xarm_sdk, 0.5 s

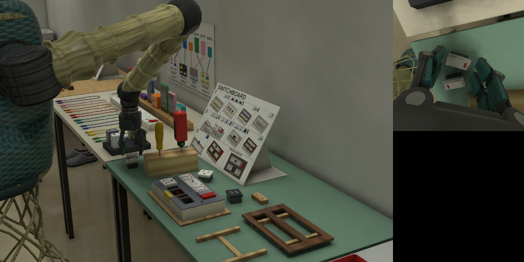R 603 193 55, 0 0 -100, 75 -66 0, 58. Base. Camera -431 -1473 789, 60 73 -32, 77 -64 -2
arm.set_servo_cartesian([603.2, 193.1, 55.1, -179.8, 0.0, 48.9])
arm.set_gripper_position(439)
base.move(0.0, 0.0, 0.0)

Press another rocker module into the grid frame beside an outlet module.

arm.set_servo_cartesian([603.4, 193.4, 40.5, -180.1, -0.1, 48.9])
arm.set_gripper_position(256)
